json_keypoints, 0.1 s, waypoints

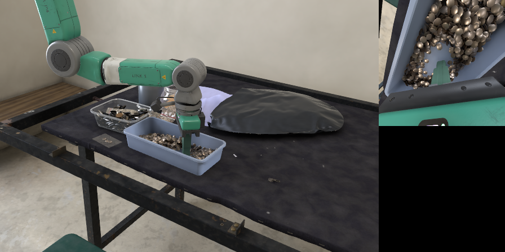R 106 -391 14, 0 1 -100, 74 68 1, 0. Base. Camera -654 -861 528, 77 47 -44, 54 -84 4
{"arm": {"points": [105.9, -392.3, 134.1, 99.0, -398.3, 14.1, 113.7, -384.7, 14.2]}, "base": [0.0, 0.0, 0.000]}

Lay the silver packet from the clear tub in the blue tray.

{"arm": {"points": [105.1, -425.2, 134.2, 96.7, -433.7, 14.2, 113.3, -418.4, 14.1]}, "base": [-0.5, 0.0, 0.000]}
